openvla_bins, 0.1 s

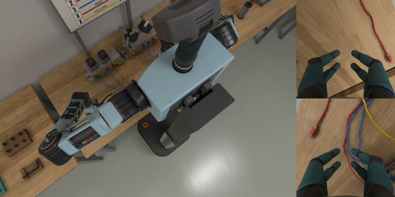R 104 -238 1189, 1 30 95, -96 -26 9, 25, tips 19 -20 131, 19 21 131, -19 21 131, -19 -21 131. L -329 67 1095, 0 30 95, 0 95 -30, 26, tips 18 21 131, 19 -21 131, -19 -21 131, -19 21 131. Base. Camera 1147, -1 -30 -95

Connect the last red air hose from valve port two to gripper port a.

133 138 127 128 133 143 57 128 128 128 128 128 128 128 128 128 128 128 128 127 143 126 128 124 114 58 128 128 128 128 128 128 128 128 128 128 128 128 128 128 128
